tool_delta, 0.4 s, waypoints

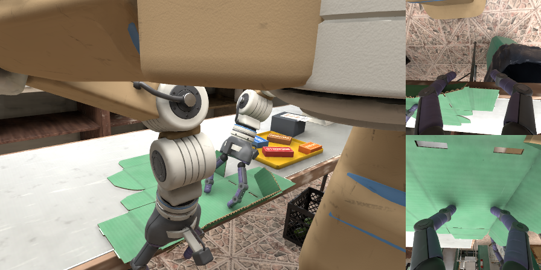R 56 365 617, -33 90 -28, 64 -1 -77, 66, tips 0 -42 146, 0 41 146. L -45 374 396, -10 96 26, -79 8 -61, 66, tips 0 41 146, 0 -42 147. Base. Camera 1183, 1 32 95, 100 -4 0

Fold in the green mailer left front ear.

R504501508501501500497t500499501i500496501 L436497485500514499499t500500500i500501499 B500500500
